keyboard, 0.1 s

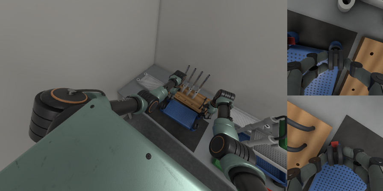R 457 686 304, 0 100 0, -16 0 -99, 27, tips 0 -22 145, 12 21 147, -12 22 147. L 237 687 465, 0 100 0, 47 0 88, 27, tips 0 24 145, 12 -21 147, -12 -20 146. Base. Head 37 55. Camera 767, 0 82 57, 100 0 0

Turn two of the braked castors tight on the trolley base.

R> r4 s1 q11 z9 thumb 0 -3 0 index 0 4 0 middle 0 4 0 L> d1 r5 q11 z9 thumb 0 3 0 index 0 -3 0 middle 0 -3 0
